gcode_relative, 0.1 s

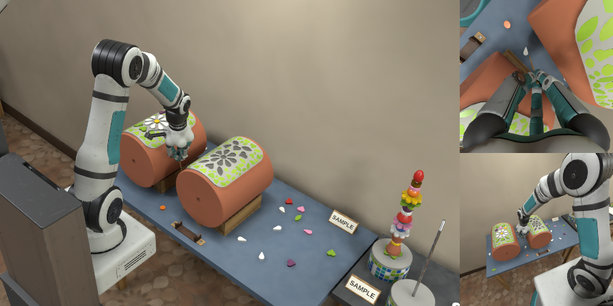R 534 174 188, 13 11 -99, 99 -1 13, 0, tips 0 -9 148, 8 -5 151, 6 3 149, -2 4 149, -6 -3 146. Base. Camera -465 -842 1298, 62 49 -61, 65 -76 4

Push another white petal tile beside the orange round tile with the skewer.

G91 G1 X-8.7 Y0.4 Z-0.6 A0.0 B0.0 C0.0 S11.4
